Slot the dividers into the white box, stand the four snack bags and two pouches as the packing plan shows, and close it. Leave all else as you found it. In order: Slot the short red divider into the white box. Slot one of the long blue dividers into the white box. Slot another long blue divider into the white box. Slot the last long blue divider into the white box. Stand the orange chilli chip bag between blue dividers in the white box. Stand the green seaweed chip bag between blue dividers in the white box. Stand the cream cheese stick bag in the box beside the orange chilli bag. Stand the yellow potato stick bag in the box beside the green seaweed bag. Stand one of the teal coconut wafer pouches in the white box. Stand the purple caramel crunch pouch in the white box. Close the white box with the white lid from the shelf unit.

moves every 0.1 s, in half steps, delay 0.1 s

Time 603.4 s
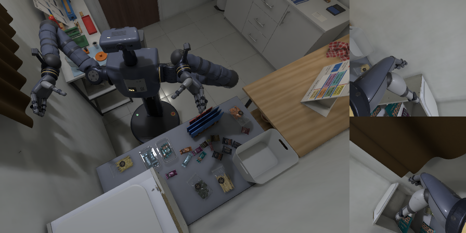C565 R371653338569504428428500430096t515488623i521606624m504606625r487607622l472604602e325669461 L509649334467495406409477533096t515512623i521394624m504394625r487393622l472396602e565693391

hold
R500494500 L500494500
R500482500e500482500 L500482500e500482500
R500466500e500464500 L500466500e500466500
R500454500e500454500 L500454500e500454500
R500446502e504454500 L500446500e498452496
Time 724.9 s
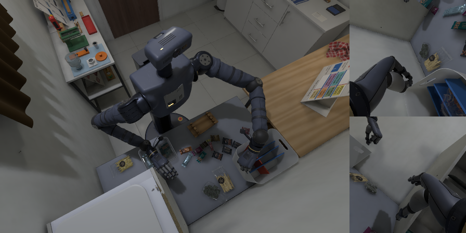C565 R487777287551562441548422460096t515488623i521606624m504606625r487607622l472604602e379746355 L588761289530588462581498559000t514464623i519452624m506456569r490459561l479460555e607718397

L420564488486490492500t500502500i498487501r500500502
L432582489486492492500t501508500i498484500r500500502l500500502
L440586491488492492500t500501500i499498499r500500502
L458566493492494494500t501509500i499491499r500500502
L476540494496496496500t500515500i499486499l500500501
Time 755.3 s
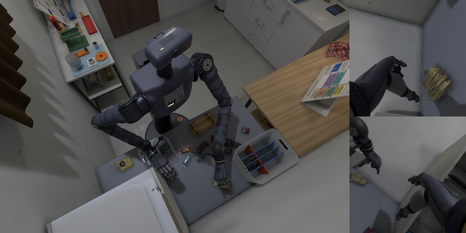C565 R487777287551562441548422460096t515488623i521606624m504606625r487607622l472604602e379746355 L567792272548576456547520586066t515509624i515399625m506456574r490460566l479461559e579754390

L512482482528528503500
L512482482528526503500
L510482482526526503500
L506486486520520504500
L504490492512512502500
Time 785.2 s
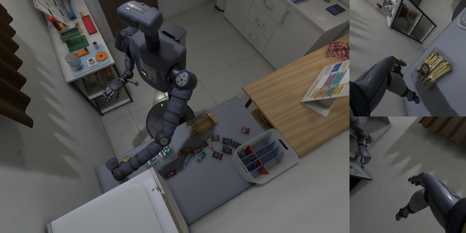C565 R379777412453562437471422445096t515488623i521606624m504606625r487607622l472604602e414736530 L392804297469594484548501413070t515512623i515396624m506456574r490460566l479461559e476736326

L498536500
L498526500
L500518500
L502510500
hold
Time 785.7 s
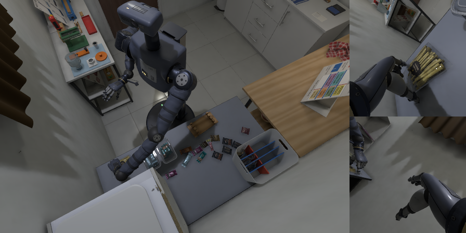C565 R379777412453562437471422445096t515488623i521606624m504606625r487607622l472604602e414736530 L392813297470594483549500413070t515512623i515396624m506456574r490460566l479461559e467735331

hold
L500500500
Lt500496501i500504501
Lt500488501i500512501
Lt500489501i500512501
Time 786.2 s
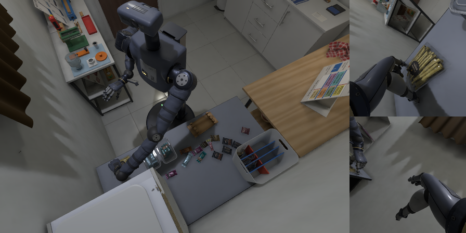C565 R379777412453562437471422445096t515488623i521606624m504606625r487607622l472604602e414736530 L392814297470594483549500413069t515511623i515397625m506456574r490460566l479461559e466735331

Lt500488500i500509499
Lt500489500i500509499
Lt500488500i500511500
Lt500497500i500504500
Lt500491500i500508500m500500498r500500498l500500499
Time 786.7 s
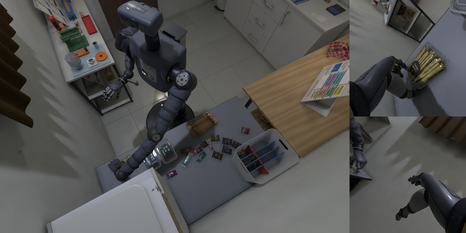C565 R379777412453562437471422445096t515488623i521606624m504606625r487607622l472604602e414736530 L392814297470594483549500413043t515494624i515414625m506456574r490460566l479461559e466735331

Lt501486499i501513499m500500497r500500497l501500497
Lt501484499i501515499
Lt501485498i501514498m500500497r500500497l501499497
Lt501486498i501513498m501500497r500500497l501500497
Lt501488498i501511498m501500497l500500498
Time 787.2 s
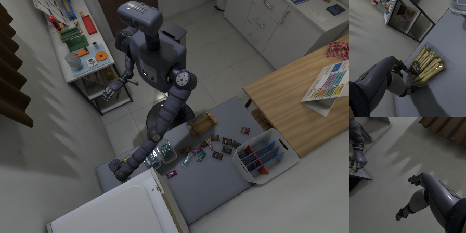C565 R379777412453562437471422445096t515488623i521606624m504606625r487607622l472604602e414736530 L392813297470594483549500413023t515480624i516428625m506456571r490460563l479461556e466735331

Lt501490498i501510498m500500497r500500497l500500498
Lt500491499i500508499m500500497l500500498
Lt500492499i500507499m500500497r500499497l500499498
Lt500493499i500506499m500500497l500499498
Lt501493499i501506499m500500497r500499498
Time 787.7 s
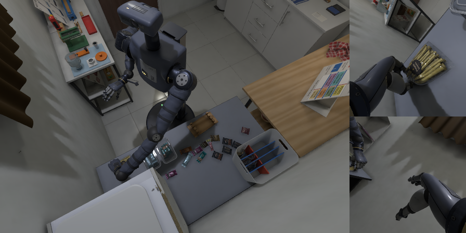C565 R379777412453562437471422445096t515488623i521606624m504606625r487607622l472604602e414736530 L392814297470594483549500413002t516466622i516441623m507456566r490460558l479460553e466735331

Lt501494499i501506499m500499498r500499499l500499499
Lt501494499i501506499l500499499
Lt500494498i500506498r500499499
Lt500493498i500506498r499499499
Li501506498r499499499
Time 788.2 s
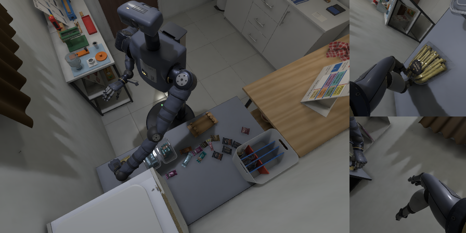C565 R379777412453562437471422445096t515488623i521606624m504606625r487607622l472604602e414736530 L392814297470594483549500413000t516462622i517445623m507455563r490458557l478459551e466735331

Lr499499499
Li501506498
Lt501494498i501507498
Lr500499500
L500498500t501493498
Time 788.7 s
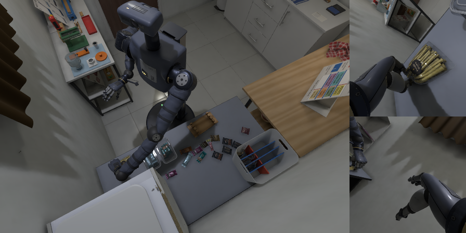C565 R379777412453562437471422445096t515488623i521606624m504606625r487607622l472604602e414736530 L392814297470594483549500413000t515462622i517446623m507455563r489458556l478459551e466735331

L500496500
L502494500i501507498
L502488500t501492498
L506480502
L508470504i501508497
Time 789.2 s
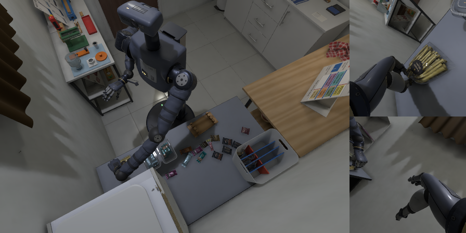C565 R379777412453562437471422445096t515488623i521606624m504606625r487607622l472604602e414736530 L392812297470594483549500413000t515462622i517446623m507455563r490457556l478459551e469736330

L514460504t501491497i501509497
L518450508e559500471
L524446508i502510497
L526440509t501490497
L530436511
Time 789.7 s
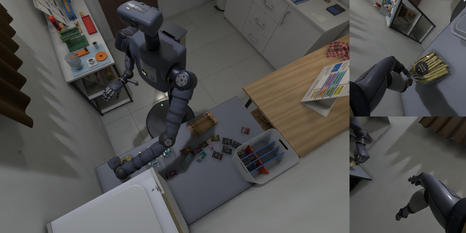C565 R379777412453562437471422445096t515488623i521606624m504606625r487607622l472604602e414736530 L396801298470594483549500413000t515462623i516445624m507455563r490457556l478459551e484737323

L534432509i501510496
L536430509502498500500t501489496
L538428509502496500500
L540426507500494500500
L544428505500490500500
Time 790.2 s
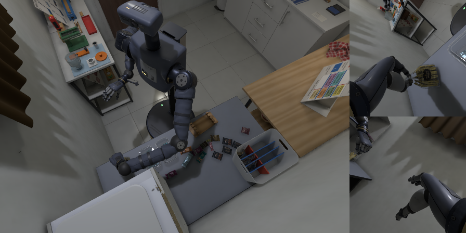C565 R379777412453562437471422445096t515488623i521606624m504606625r487607622l472604602e414736530 L405782301470594483551500414000t515462623i516446624m507455563r490457556l478459551e501734318

L548432507500486500500e566472485
L556438507500482500500
L566444507500478500500
L576452508502472500500
L582460510502468500500
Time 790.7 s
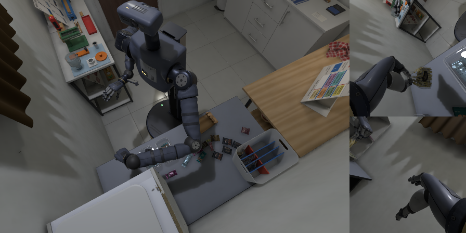C565 R379777412453562437471422445096t515488623i521606624m504606625r487607622l472604602e414736530 L422764303474594477565499424000t515461623i516445624m507455563r490457556l478459551e525726315

L588468510500466500500i502511496
L594474508500466500500
L598478504500466500500
L598480502500466500500t501491497
L598482496500466500500
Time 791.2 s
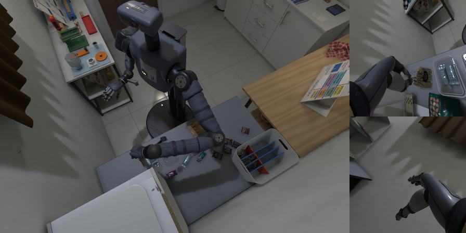C565 R379777412453562437471422445096t515488623i521606624m504606625r487607622l472604602e414736530 L444756305481594470584499445000t516460623i517446624m507455563r490457556l478459551e549717321

L600486490500468500500
L602490486500470500500
L602492480500472500500
L602496476500472500500e545386563
L601498472500472500500
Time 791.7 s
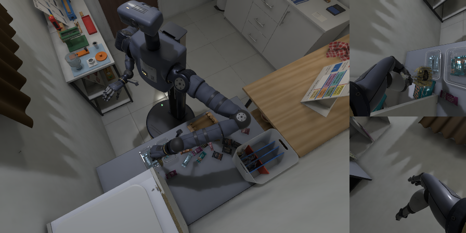C565 R379777412453562437471422445096t515488623i521606624m504606625r487607622l472604602e414736530 L475753301491593465597500475000t516460623i517446624m507455563r490457556l478459551e573682338

L603496470498474500500t501491497
L605494470498476498500
L605492472500476498500i502511496
L603490474500478500500
L604486476500480500500
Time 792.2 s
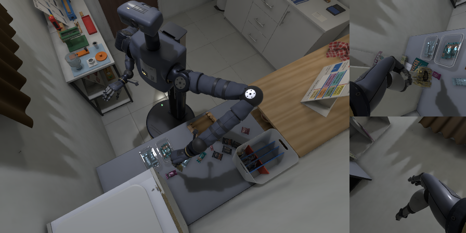C565 R379777412453562437471422445096t515488623i521606624m504606625r487607622l472604602e414736530 L503751293500593463600500498000t515460623i517445625m507455563r490457556l478459551e580668355

L604482480500482498500t502490497
L602476484500484498500
L602470488500486500500
L602466490500488500500
L602464492500488498500t501489496i501513495
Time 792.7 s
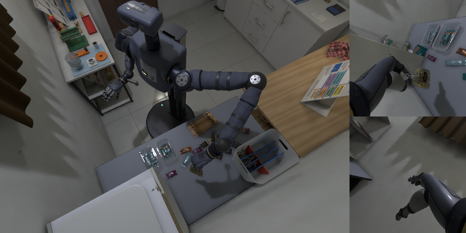C565 R379777412453562437471422445096t515488623i521606624m504606625r487607622l472604602e414736530 L531745289505593463599500513000t515461623i517445625m507455563r490457556l478459551e586669373

L602462494500488498500e507498546
L600460494500488500500e505498540
L600462496500490500500e505504534
L602464496500490500500e502504522
L604466496502490500500e504514518
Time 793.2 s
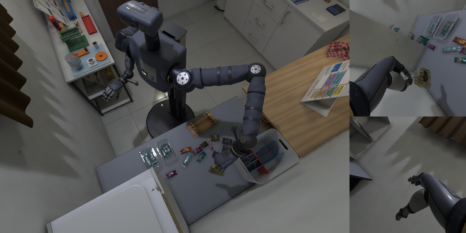C565 R379777412453562437471422445096t515488623i521606624m504606625r487607622l472604602e414736530 L555736287508593464597500522000t517460623i516445625m507455563r490457556l478459551e587670382

L604470494500488498500e508530514
L604476494500488498500e506524508
L606480496500488500500
L606484496500486500500
L606486494500486498500
